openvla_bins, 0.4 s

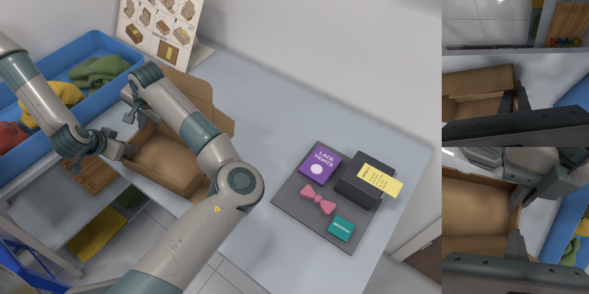R -243 -68 976, -26 35 90, -81 -58 -1, 0. L -278 3 994, 31 8 95, -86 -40 31, 9. Base. Camera 828, -3 -59 -81

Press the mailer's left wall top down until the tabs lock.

128 128 128 128 128 128 0 128 128 128 128 128 128 16 128 128 128
